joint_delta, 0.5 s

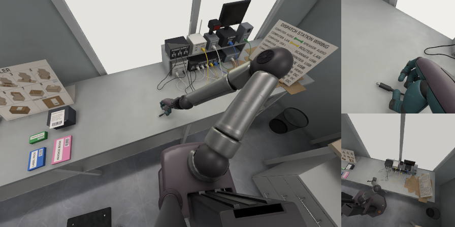R joints 41 55 50 129 16 -15 -51, 423 144 35, -13 28 -95, 90 44 0, 9, tips 18 30 106, 18 65 108, 6 43 74, -10 40 66, -22 39 60. Torso joints 683. Base. Head -6 61. Camera 7 146 751, 48 -5 -87, -11 -99 0

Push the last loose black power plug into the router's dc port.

R466591474486464431493501t500500500i500500500m500500500r499500500l500500500 B500500500
